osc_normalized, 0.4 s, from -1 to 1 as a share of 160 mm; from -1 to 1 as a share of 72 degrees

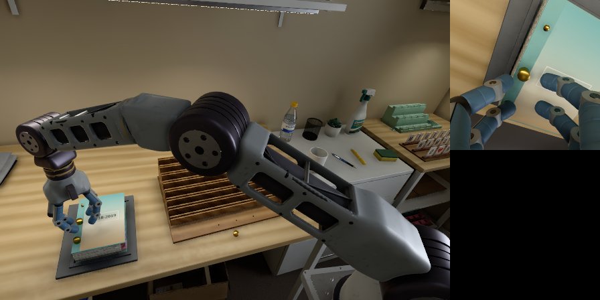R 941 -315 885, -8 10 -99, -82 -57 1, 30, tips 19 -20 147, 18 26 147, -18 20 147, -18 -20 147. Base. Camera 693 164 1458, -19 -79 -58, -98 16 10

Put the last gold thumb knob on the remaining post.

[-0.522, 0.014, 0.020, 0.030, 0.026, 0.019, 0.55, 0.000, 0.000, 0.000, 0.000, -0.044, 0.001, 0.000, 0.000, 0.000, 0.000, 0.000, 0.000, 0.000, 0.000, 0.000]
